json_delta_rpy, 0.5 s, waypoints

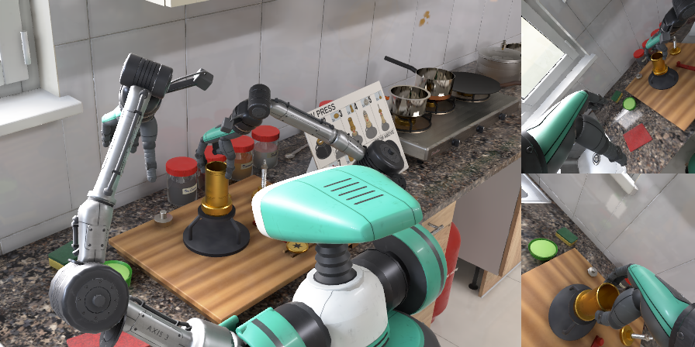R 573 -156 241, -1 0 -100, 97 23 -1, 50, tips 15 14 124, 24 78 125, 6 79 125, -10 40 61, -21 39 55. L 401 182 444, 0 -1 -100, -96 29 -1, 96, tips 15 12 123, 21 -106 124, 4 -106 125, -13 -107 122, -28 -104 102. Base. Camera -456 780 972, 61 -64 -47, -71 -70 4

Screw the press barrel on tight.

{"right": {"position": {"x": 1.1, "y": -0.1, "z": 0.7}, "rotation": {"roll": 0.2, "pitch": -0.3, "yaw": -24.2}, "grip": 0.37, "thumb": {"thumb_x": 0.2, "thumb_y": 1.7, "thumb_z": 0.1}, "index": {"index_x": -0.1, "index_y": -0.8, "index_z": 0.1}, "middle": {"middle_x": -0.1, "middle_y": -0.8, "middle_z": 0.0}, "ring": {"ring_x": -0.1, "ring_y": 0.2, "ring_z": -1.2}, "little": {"little_x": 0.1, "little_y": 0.0, "little_z": -1.2}}, "left": {"position": {"x": 0.5, "y": -0.4, "z": -0.2}, "rotation": {"roll": 0.1, "pitch": 0.0, "yaw": 0.1}}, "base": {"forward": 0.3, "left": -0.2, "turn_left": -0.1}}
